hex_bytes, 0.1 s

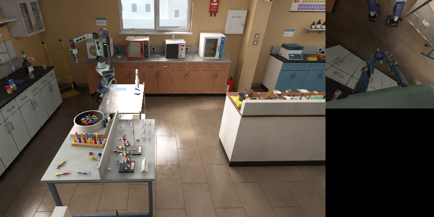R -1320 954 3036, -1 100 0, 82 1 -57, 33. Base. Camera 1351, 1 51 86, 100 -1 0

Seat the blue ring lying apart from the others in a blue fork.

800800800800800800CE797D810859
